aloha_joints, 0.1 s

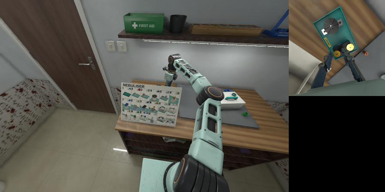R joints 26 89 97 58 -93 97 -23, 681 22 99, 0 0 -100, 82 -58 0, 39. Torso joints 391. Base. Camera 0 146 689, 69 9 -72, 13 -99 0
[0.462, 1.547, 1.699, 1.013, -1.619, 1.693, -0.408, 0.28, 0.391, 0.000, 0.000, 0.000]

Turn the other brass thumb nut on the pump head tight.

[0.462, 1.540, 1.684, 1.013, -1.606, 1.684, -0.861, 0.28, 0.393, 0.000, 0.000, 0.000]
